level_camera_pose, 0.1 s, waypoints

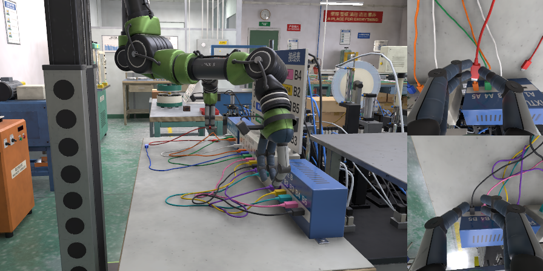R 150 249 710, -1 100 9, -24 -9 97, 19, tips 0 -19 145, 12 18 147, -12 17 147. L 29 271 1418, 0 100 -3, 6 3 100, 10, tips 0 14 144, 12 -13 147, -12 -13 146. Base. Camera 383, 0 22 98, 100 0 0
R537562427499600509476491597019t500500500i500500500m500500500 L507568604500600497506503600010t500500500i500500500m500500500 B500500500

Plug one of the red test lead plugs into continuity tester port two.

R537562427498600508475492596019m500499499 L512568584499600495501505600000t500472484i500524488m500523488 B500500501
